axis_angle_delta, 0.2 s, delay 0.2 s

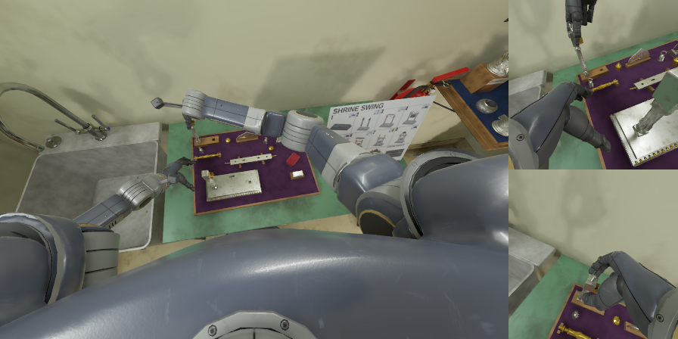R 574 188 189, -1 34 -94, 100 2 0, 41, tips 15 19 125, 24 75 126, 7 75 126, -10 40 66, -21 39 60. L 374 206 96, 0 -42 -91, -100 -1 0, 96, tips 15 12 123, 21 -106 124, 4 -106 125, -13 -107 122, -28 -104 102. Base. Head -9 67. Camera 91 -7 751, 38 -6 -92, -15 -99 0

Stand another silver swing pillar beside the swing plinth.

right position: 0.0 0.0 -0.1; gripper: 3.1; thumb: 0.0 0.6 0.0; index: 0.0 -0.6 0.0; middle: 0.0 -0.6 0.0; ring: 0.0 0.0 -0.1; little: 0.0 0.0 0.0
left position: 0.0 0.0 0.0; thumb: 0.0 0.0 0.0
head: 0.0 -0.1
